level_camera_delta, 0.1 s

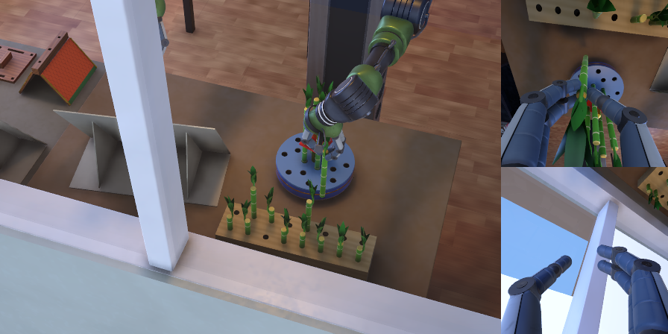R -260 1053 1205, -15 76 -63, 93 32 17, 34, tips 0 -26 146, 12 25 147, -12 25 147. L 150 1343 1193, 8 99 12, -96 4 29, 6, tips 0 11 145, 12 -13 147, -12 -11 146. Base. Camera 1602, -1 76 65, 100 2 0

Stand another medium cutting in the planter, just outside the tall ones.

R500500500500500500501t500500500i500500500m500500500 L476506554501523500496t500498499i500502499m500501499 B500500500
